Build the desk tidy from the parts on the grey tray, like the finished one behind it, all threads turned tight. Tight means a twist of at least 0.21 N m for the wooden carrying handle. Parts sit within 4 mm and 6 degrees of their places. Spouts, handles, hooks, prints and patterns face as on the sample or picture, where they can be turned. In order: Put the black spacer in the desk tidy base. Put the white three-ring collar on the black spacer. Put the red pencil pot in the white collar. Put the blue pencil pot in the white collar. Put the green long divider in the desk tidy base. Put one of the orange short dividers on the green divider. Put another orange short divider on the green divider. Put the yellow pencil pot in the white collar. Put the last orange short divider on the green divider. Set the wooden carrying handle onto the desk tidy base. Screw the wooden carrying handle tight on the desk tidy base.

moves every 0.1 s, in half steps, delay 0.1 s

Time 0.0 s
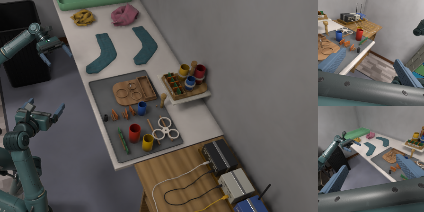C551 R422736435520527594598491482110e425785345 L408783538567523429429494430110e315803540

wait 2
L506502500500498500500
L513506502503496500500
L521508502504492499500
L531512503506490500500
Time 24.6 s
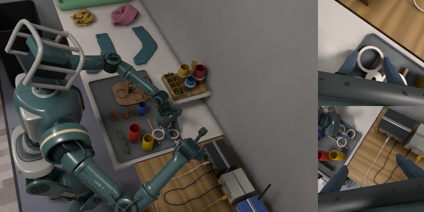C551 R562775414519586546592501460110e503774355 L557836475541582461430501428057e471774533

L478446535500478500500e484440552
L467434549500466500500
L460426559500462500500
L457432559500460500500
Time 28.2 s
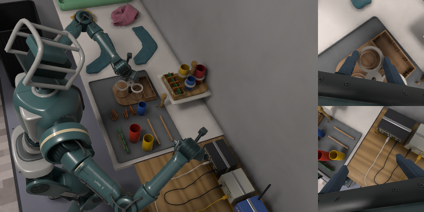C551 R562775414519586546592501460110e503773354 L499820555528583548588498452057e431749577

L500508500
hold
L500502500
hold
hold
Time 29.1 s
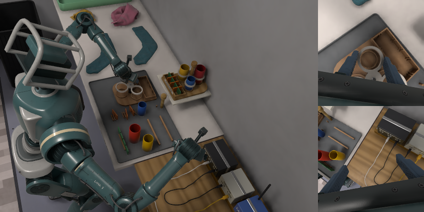C551 R562775414519586546592501460110e503773354 L499825555528583548588499452057e433752577

L500510500
hold
hold
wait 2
L500486494500502500500
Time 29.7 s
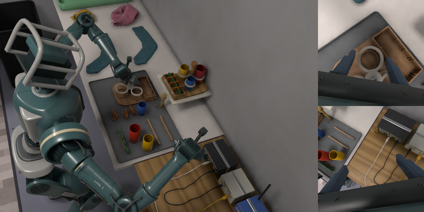C551 R562775414519586546592500460110e503773354 L499826555528583548588498452069e433752577

L503470483500506500510
L506452458500516500500e509474492
L509442432499526501500e517466486
L512440412499532501500e524466482
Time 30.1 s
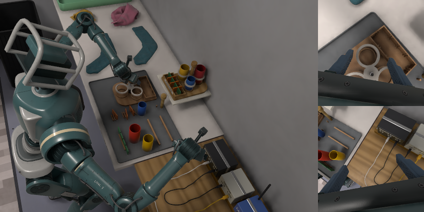C551 R562775414519586546592500460110e503773354 L499821551530583547585498447079e433750576

L512448404497534503500e533466473
L514460400497536503500
L514470400497536503500
L512482398497538503500
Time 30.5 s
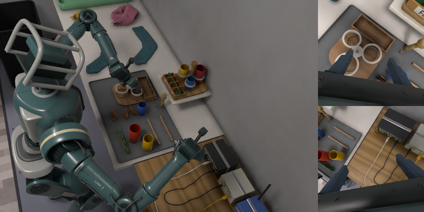C551 R562775414519586546592500460110e503774354 L502810531540584537570499429079e439743571

L512492398497538503500e549490458
L511502397497538503500e549494458
L512508398497536503500e550498454
L512510398499536504500
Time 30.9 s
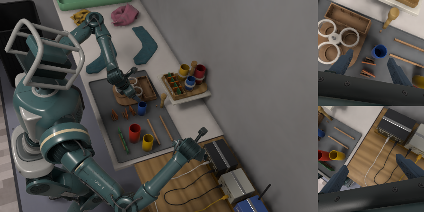C551 R562775414519586546592500460110e503773354 L504808510546585524548499412079e449740563

L512510398500538503500
L511510397499538501500
L510510398497536503500e542506445
L508508400499536504500e539504442
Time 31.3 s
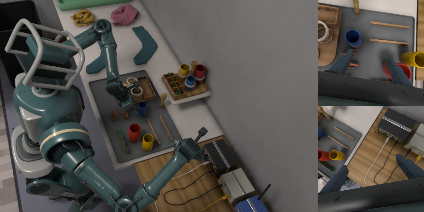C551 R562775414519586546592500460110e503773354 L506810485549587509520499402079e462742549

L508508405500536503500e535506444
L506508427499528501500e524506459
L505504451499518501500e516506473
L502502476
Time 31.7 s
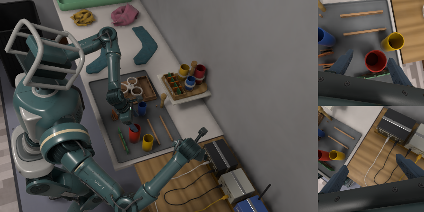C551 R562775414519586546592501460110e503773354 L507811469548588499499499400079e467743541

hold
hold
hold
hold
hold
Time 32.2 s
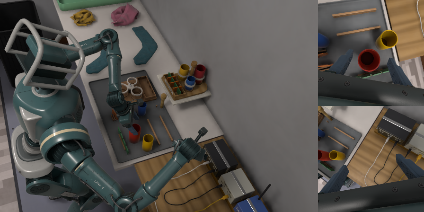C551 R562775414519586546592501460110e503773354 L508812466548588497496499400079e468743539

hold
L501500501
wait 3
L500510500500502500500
L499522501
L499534501
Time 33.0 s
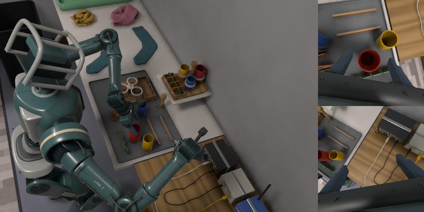C551 R562775414519586546592500460110e503773354 L508813466548588497495499400079e468745539

L500538500
L500536500
L500526500
L500514500
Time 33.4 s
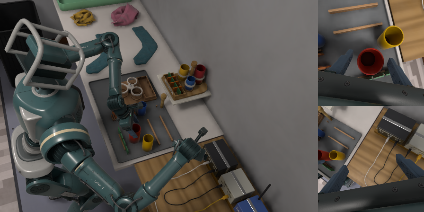C551 R562775414519586546592501460110e503773354 L508819466548588497495499400079e469748539

L500504500
hold
L500500500500500500496
hold
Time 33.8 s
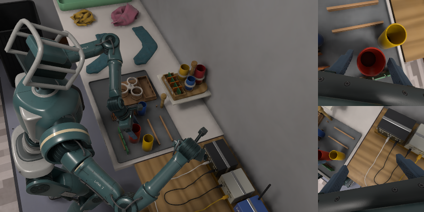C551 R562775414519586546592500460110e503773354 L508821466548588497495499400076e469750539

L500500500500500500496
hold
L500500500500500500496
hold
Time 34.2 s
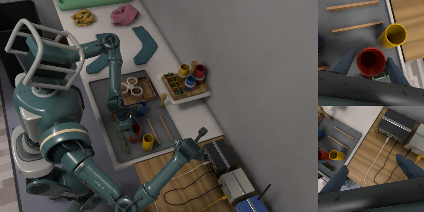C551 R562775414519586546592501460110e503773354 L508821466548588497495499400068e469750539

L500500500500500500496
hold
L500500500500500500496
hold
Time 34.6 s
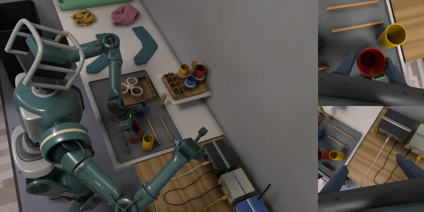C551 R562775414519586546592501460110e503773354 L508821466548588497495499400060e469750539

L500500500500500500496
hold
L500500500500500500496
hold
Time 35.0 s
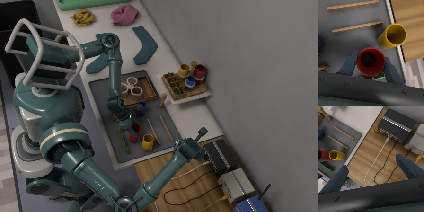C551 R562775414519586546592501460110e503773354 L508821466548588497495499400056e469750539

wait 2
L500482503
L497462511500496500500
L490448541500488500500e477462531
L477448573500478500500e461456555
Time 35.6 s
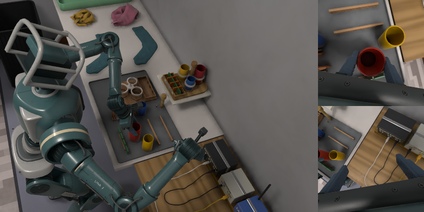C551 R562775414519586546592501460110e503773354 L508818467548588497496499400055e468747540

L472458597500470500500
L469472609500466500500
L468480613500464500500
L466482614501464501500
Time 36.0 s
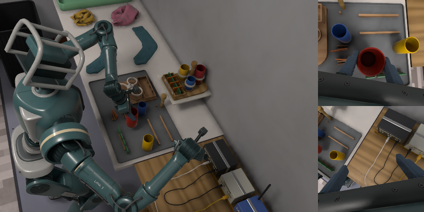C551 R562775414519586546592501460110e503773354 L502809488548588507518498402055e455741557

L466482614501464501500e426488567
L466482614501464501500e422488560
L466480611500466500500e415494558
L466482611500466500500e412502553
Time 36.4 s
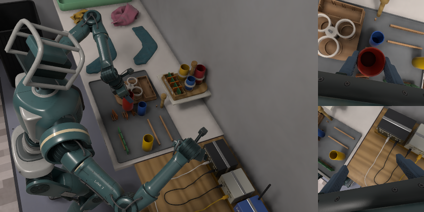C551 R562775414519586546592501460110e503773354 L495805512544588519542499409055e439739571

L466490611500466500500e410510549
L468498607501466501500e418512539
L475506583501474501500
L484510555501482501500
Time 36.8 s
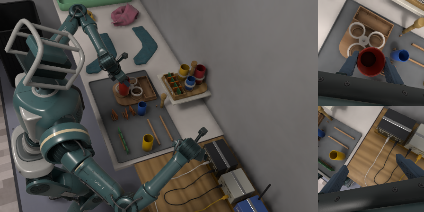C551 R562775414519586546592501460110e503774354 L488803535538588529563499422055e422741579

L493508527
L497502508
hold
hold
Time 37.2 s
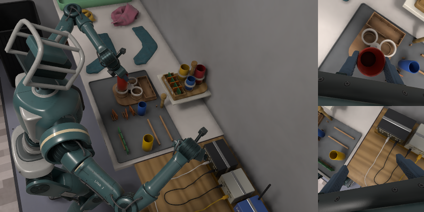C551 R562775414519586546592501460110e503774355 L487804540536588531567499426055e419743580

hold
hold
hold
L501500499
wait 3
L499506501
L497514500501498499500
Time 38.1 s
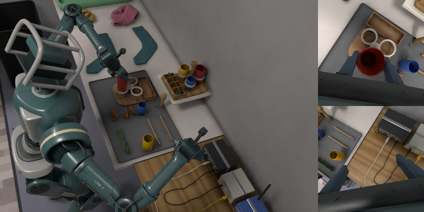C551 R562775414519586546592500460110e503774355 L487804540536588531567499426055e420743580

L497522500
L500528500
L500540500
L500548500
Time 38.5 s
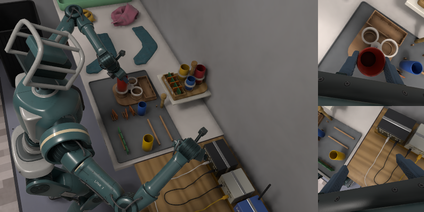C551 R562775414519586546592501460110e503774355 L487808540536588532567499426055e421745580

L500542500
L500528500
L500518500e504502499
L500514500
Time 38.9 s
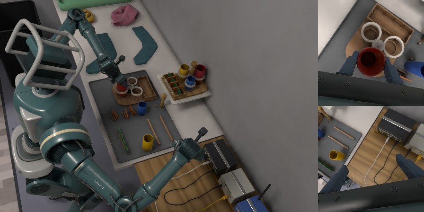C551 R562775414519586546592501460110e503774355 L487817540536588532567499426055e422749580

L501508499
hold
L500502500
hold
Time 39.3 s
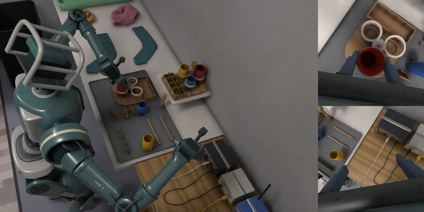C551 R562775414519586546592500460110e503774355 L487819540536588532567500426055e423749580

L500502500497500500512
hold
L500500500500500500500
hold
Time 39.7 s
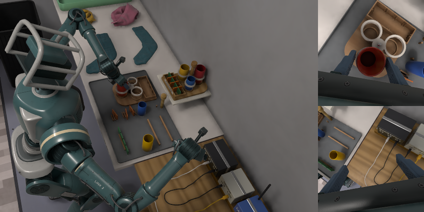C551 R562775414519586546592501460110e503774355 L487819540536588531567499426067e423749580

L500500500
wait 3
L500482500
L501460499
L510434490500506500500
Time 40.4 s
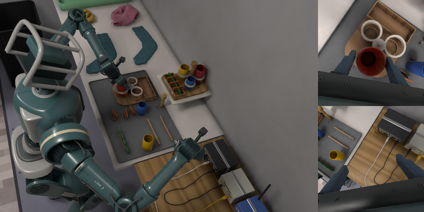C551 R562775414519586546592501460110e503774355 L487816540536588532567499426067e422747580

L523428478501512499500
L547458454501524499500e543468478
L567498431503534497500
L577522422501538496500
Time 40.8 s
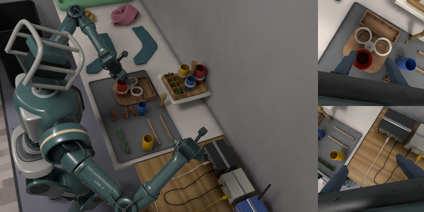C551 R562775414520586546592500460110e503774355 L492806535539587529560499420067e425742578

L579528420501538496500
L576532423501538496500e573514460
L573538426501538496500e567514457
L556536443500530497500
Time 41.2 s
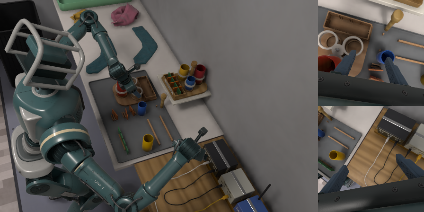C551 R562775414520586546592500460110e503774355 L509812517549586517534500406067e445744568

L537528461500520497500
L519514482500510497500
L506506494499504499500
hold
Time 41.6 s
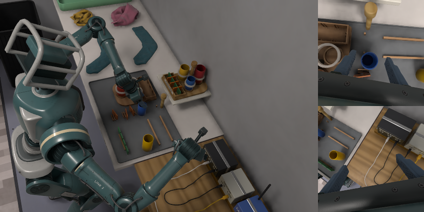C551 R562775414519586546592500460110e503774355 L516816510551585511522500402067e450747564

hold
hold
L500500500
L500506500
L500514500
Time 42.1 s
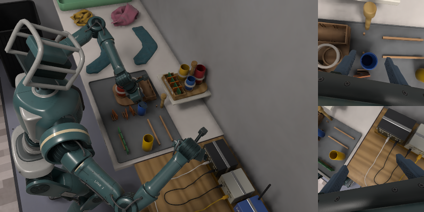C551 R562775414519586546592501460110e503774355 L516817509552585510521499402067e449747565

L500526500
L500536500
L500538500
L500532500
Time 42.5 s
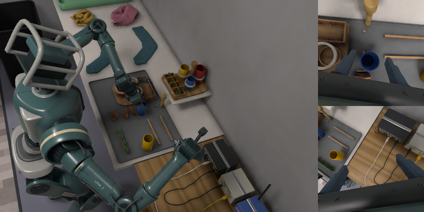C551 R562775414519586546592501460110e503774355 L516822509551585510521499402067e450750565

L500520500
hold
hold
hold
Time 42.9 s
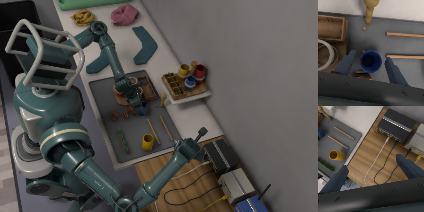C551 R562775414519586546592501460110e503774355 L516826509552585510521499402067e451753564

L500500500500500500496
hold
hold
L500500500500500500496
hold
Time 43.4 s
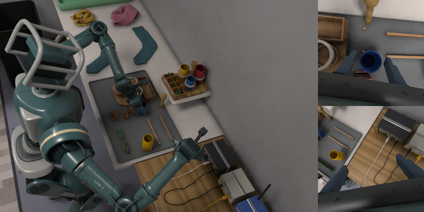C551 R562775414519586546592501460110e503774355 L516826509552585510521499402059e451753564

L500500500500500500496
hold
L500500500500500500496
hold
